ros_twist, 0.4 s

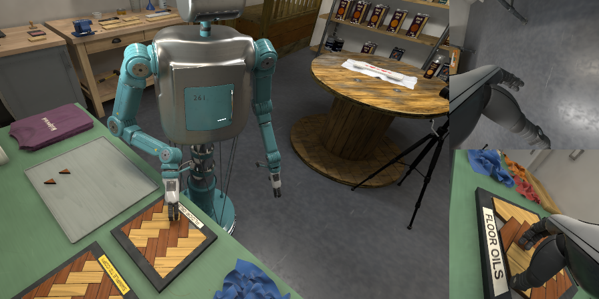R 360 -199 841, 15 -5 -99, 96 -22 16, 55, tips 5 7 123, 24 77 125, 6 77 125. L 151 391 576, -34 24 -91, -94 -1 34, 96, tips 15 12 123, 21 -106 124, 4 -106 125. Base. Camera 945 -236 1680, -70 27 -66, 30 95 7

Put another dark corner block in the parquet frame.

right_twist: {linear: {x: -0.001, y: 0.003, z: 0.027}, angular: {x: 0.11, y: 0.41, z: 0.01}}
right_gripper: {position: 0.043}
right_thumb: {thumb_x: -0.018, thumb_y: -0.002, thumb_z: 0.000}
right_index: {index_x: 0.000, index_y: 0.000, index_z: 0.000}
right_middle: {middle_x: 0.000, middle_y: 0.000, middle_z: 0.000}
left_twist: {linear: {x: 0.000, y: 0.000, z: 0.000}, angular: {x: 0.00, y: 0.00, z: 0.00}}
left_gripper: {position: 0.096}
left_thumb: {thumb_x: 0.000, thumb_y: 0.000, thumb_z: 0.000}
left_index: {index_x: 0.000, index_y: 0.000, index_z: 0.000}
left_middle: {middle_x: 0.000, middle_y: 0.000, middle_z: 0.000}
cmd_vel: {linear: {x: 0.000, y: 0.000}, angular: {z: 0.000}}
